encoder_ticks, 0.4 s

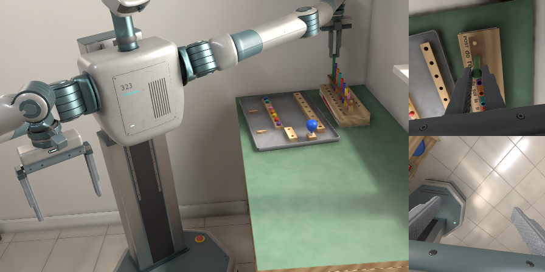R joints 101 68 -77 131 -71 105 -114, 413 -344 288, 0 0 -100, 0 -100 0, 128. L joints 113 75 67 43 86 95 29, 13 971 220, 0 0 -100, 54 84 0, 18. Torso joints 671. Base. Camera 1252 -414 833, -78 42 -48, 52 84 -12
3202,2827,1176,3544,1246,3241,752,128,3336,2898,2816,2532,3028,3124,2374,18,671,0,0,2048

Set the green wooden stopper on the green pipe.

3202,2827,1176,3544,1246,3241,752,128,3345,2900,2794,2527,3036,3135,2377,28,671,0,0,2048
